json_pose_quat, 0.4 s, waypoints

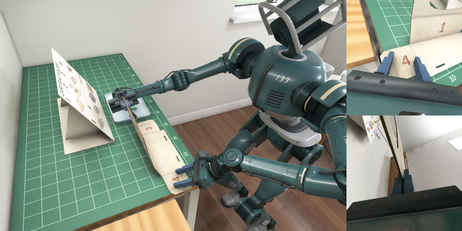R 632 -149 182, 11 92 37, -98 4 18, 2. L 545 101 18, 70 -45 -55, -55 -84 -1, 49. Base. Camera 818 569 698, -37 -71 -60, -89 45 3
{"right": {"position": [0.632, -0.149, 0.182], "rotation": [0.564, -0.330, 0.452, 0.607], "gripper": 0.002}, "left": {"position": [0.545, 0.101, 0.018], "rotation": [0.133, 0.843, -0.253, 0.455], "gripper": 0.049}, "base": [0.000, 0.000, 0.000]}

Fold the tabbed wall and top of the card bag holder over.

{"right": {"position": [0.591, -0.147, 0.186], "rotation": [0.642, -0.457, 0.326, 0.522], "gripper": 0.000}, "left": {"position": [0.544, 0.102, 0.008], "rotation": [0.128, 0.849, -0.253, 0.446]}}
